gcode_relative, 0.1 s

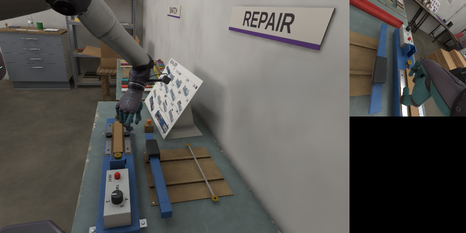R 538 36 122, 1 0 -100, -49 -87 -1, 19, tips 16 23 106, 17 70 107, 6 44 73, -10 41 65, -21 39 59. Base. Camera 497 -621 511, 25 86 -45, 97 -24 8

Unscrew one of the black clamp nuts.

G91 G1 X-4.0 Y7.9 Z-2.1 A-0.1 B0.2 C-10.5 S15.8
M100 (thumb) 0.7 4.6 -1.9
M100 (index) 1.0 -5.4 -1.8
M100 (middle) 0.0 0.0 -2.1
M100 (ring) 0.0 0.0 -1.6
M100 (little) 0.5 0.0 -1.9
